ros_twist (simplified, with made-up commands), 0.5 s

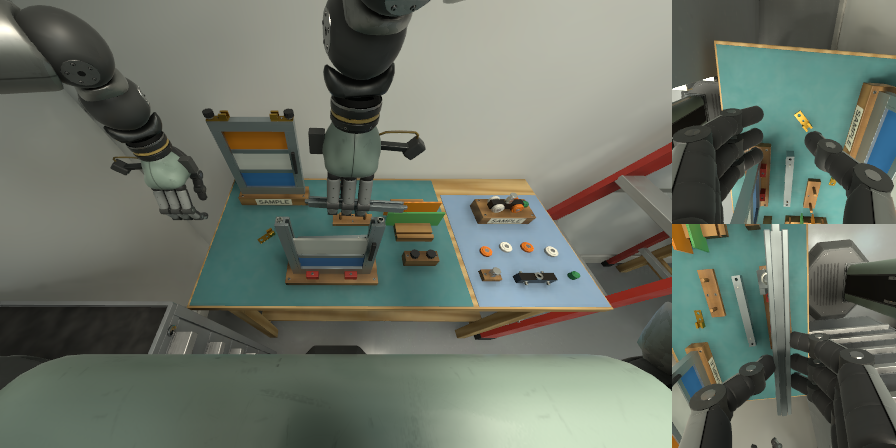R 386 -16 347, -3 4 -100, -100 1 3, 10, tips 0 -16 144, 23 13 146, 0 12 146, -23 11 146. L 465 326 244, 0 -1 -100, 100 -1 0, 40, tips 0 29 145, 23 -28 147, 0 -28 146, -23 -27 146. Base. Head 0 55. Camera 127 1 647, 57 0 -82, 0 -100 0

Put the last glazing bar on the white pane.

right_twist: {linear: {x: 0.014, y: 0.087, z: -0.091}, angular: {x: 0.00, y: 0.01, z: 0.02}}
right_gripper: {position: 0.000}
right_thumb: {thumb_x: 0.000, thumb_y: 0.000, thumb_z: 0.000}
right_index: {index_x: 0.000, index_y: 0.000, index_z: 0.000}
right_middle: {middle_x: 0.000, middle_y: 0.000, middle_z: 0.000}
right_ring: {ring_x: 0.000, ring_y: 0.000, ring_z: 0.000}
left_twist: {linear: {x: 0.001, y: 0.000, z: 0.000}, angular: {x: 0.00, y: 0.00, z: 0.00}}
left_gripper: {position: 0.040}
left_thumb: {thumb_x: 0.000, thumb_y: 0.000, thumb_z: 0.000}
left_index: {index_x: 0.000, index_y: 0.000, index_z: 0.000}
left_middle: {middle_x: 0.000, middle_y: 0.000, middle_z: 0.000}
left_ring: {ring_x: 0.000, ring_y: 0.000, ring_z: 0.000}
cmd_vel: {linear: {x: 0.000, y: 0.000}, angular: {z: 0.000}}
head: {pan: 0.00, tilt: 0.00}
